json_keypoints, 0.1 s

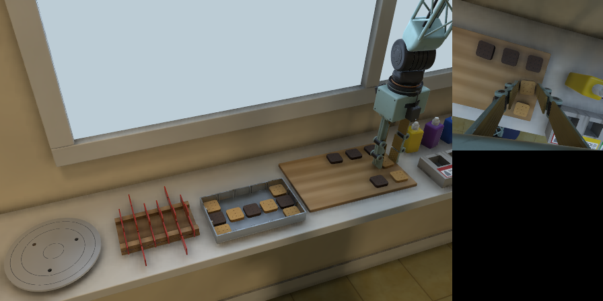R 711 -157 40, 0 0 -100, 10 -99 0, 51. Camera -145 655 873, 76 -26 -60, -33 -94 -1
{"arm": {"points": [711.4, -156.4, 159.8, 707.6, -121.0, 39.7, 715.0, -192.1, 39.8]}}

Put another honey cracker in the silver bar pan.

{"arm": {"points": [711.4, -156.1, 159.0, 708.3, -126.7, 39.0, 714.5, -185.9, 39.1]}}
